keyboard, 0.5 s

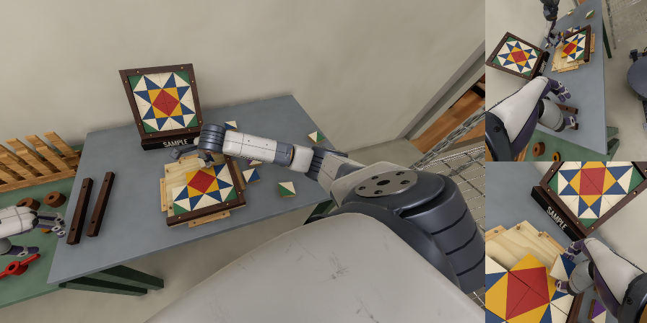R -140 561 440, 0 100 -1, -44 0 90, 49, tips 15 14 124, 23 78 125, 7 79 125, -10 42 56, -22 41 51. L -466 470 126, -1 100 -1, -65 -1 -76, 38, tips 15 -20 125, 24 -74 125, 6 -73 125, -10 -40 66, -21 -39 59. Base. Head -35 52. Camera 1432, 0 79 61, 100 0 0

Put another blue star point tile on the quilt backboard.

R> a86 f4 s35 e7 x14 ring -1 1 -1 little -1 2 0
